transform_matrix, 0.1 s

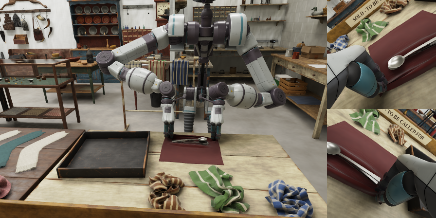R 493 -199 829, -5 0 -100, 100 0 -5, 0, tips 22 47 155, 31 65 156, 5 60 154. L 494 43 829, -4 1 -100, -100 0 4, 0, tips 21 -50 153, 29 -62 155, 6 -60 155. Base. Camera 1575 -107 1402, -93 -11 -36, -11 99 -2
right matrix: -0.001 0.999 -0.047 0.493 1.000 0.001 0.001 -0.199 0.001 -0.047 -0.999 0.829; gripper: 0.000; thumb: 0.022 0.047 0.155; index: 0.031 0.065 0.156; middle: 0.005 0.060 0.154
left matrix: 0.002 -0.999 -0.039 0.494 -1.000 -0.002 0.007 0.043 -0.007 0.039 -0.999 0.829; gripper: 0.000; thumb: 0.021 -0.050 0.153; index: 0.029 -0.062 0.155; middle: 0.006 -0.060 0.155
base: 0.000 0.000 0.000

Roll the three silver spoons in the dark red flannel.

right matrix: -0.002 0.995 -0.100 0.494 1.000 0.001 -0.004 -0.199 -0.004 -0.100 -0.995 0.837; gripper: 0.001; thumb: 0.023 0.067 0.148; index: 0.029 0.052 0.151; middle: 0.006 0.056 0.152
left matrix: 0.002 -0.996 -0.090 0.495 -1.000 -0.002 0.007 0.044 -0.007 0.090 -0.996 0.837; thumb: 0.023 -0.064 0.148; index: 0.029 -0.051 0.151; middle: 0.007 -0.056 0.152
